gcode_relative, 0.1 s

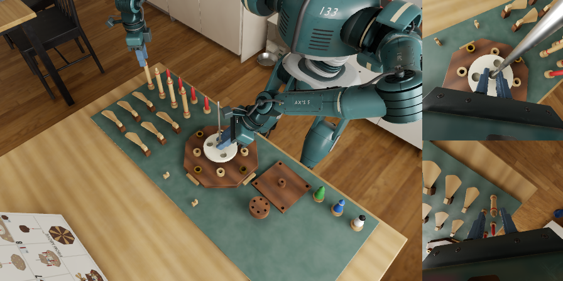R 443 -413 148, 0 1 -100, -70 -71 -1, 34. L 477 8 83, 44 -44 -78, -71 -71 0, 17. Base. Camera 864 421 833, -39 -46 -79, -72 69 -5

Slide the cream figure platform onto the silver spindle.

T2 G91 G1 X0.0 Y0.0 Z0.0 A0.0 B0.0 C0.0 S31.7
